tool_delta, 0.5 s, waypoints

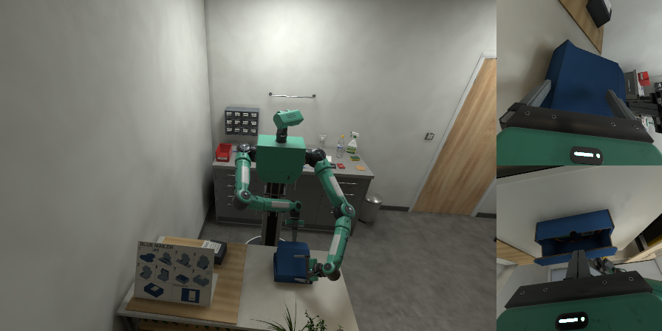R 314 1096 1021, -4 74 -67, 100 0 -6, 1. L 306 1145 858, -69 54 49, 3 -65 76, 110. Base. Camera 2122, 1 49 87, 100 -2 0

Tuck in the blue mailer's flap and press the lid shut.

R514498545501499500505 L496505507504499505500 B500500500
